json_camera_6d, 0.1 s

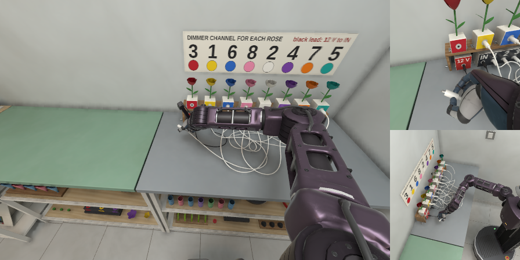R -61 -4 662, -68 45 57, 45 -36 82, 2, tips 14 28 90, 16 48 92, 6 37 53, -8 35 48, -18 34 43. Base. Camera 544, 0 -73 -68
{"arm": {"position": [-0.061, -0.004, 0.662], "rotation": [-0.575, -0.817, -0.039, 0.450, -0.355, 0.819], "gripper": 0.002, "thumb": [0.014, 0.028, 0.090], "index": [0.016, 0.048, 0.092], "middle": [0.006, 0.037, 0.053], "ring": [-0.008, 0.035, 0.048], "little": [-0.018, 0.034, 0.043]}, "base": [0.000, 0.000, 0.000]}

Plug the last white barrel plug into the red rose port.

{"arm": {"position": [-0.054, -0.022, 0.665], "rotation": [-0.443, -0.894, 0.060, 0.543, -0.214, 0.812], "gripper": 0.000, "thumb": [0.015, 0.034, 0.088], "index": [0.017, 0.043, 0.089], "middle": [0.006, 0.037, 0.053], "ring": [-0.009, 0.035, 0.047], "little": [-0.018, 0.035, 0.043]}, "base": [0.000, 0.000, 0.000]}
